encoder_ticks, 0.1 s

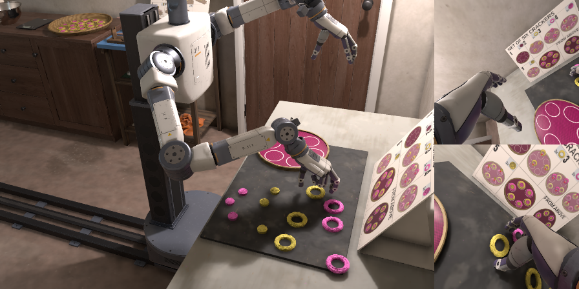R joints 44 47 -43 96 43 -69 30, 624 -280 40, 0 0 -100, 100 9 0, 78, tips 15 0 124, 24 93 125, 6 93 125, -10 40 66, -21 39 60. L joints 113 14 -85 82 76 -90 68, 599 -15 356, 0 0 -100, -100 0 0, 96, tips 15 12 123, 21 -106 124, 4 -106 125, -13 -107 122, -28 -104 102. Torso joints 641. Base. Camera 781 -1353 894, -35 76 -54, 92 38 -6
2553,2583,1557,3144,2541,1258,2393,78,15,0,124,24,93,125,6,93,125,-10,40,66,-21,39,60,3329,2207,1083,2981,2912,1028,2816,96,15,12,123,21,-106,124,4,-106,125,-13,-107,122,-28,-104,102,641,0,0,2048

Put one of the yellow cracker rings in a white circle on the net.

2547,2581,1555,3141,2537,1266,2393,78,15,0,124,24,93,126,6,94,125,-10,40,66,-21,39,60,3329,2207,1083,2981,2912,1028,2816,96,15,12,123,21,-106,124,4,-106,125,-13,-107,122,-28,-104,102,641,0,0,2048
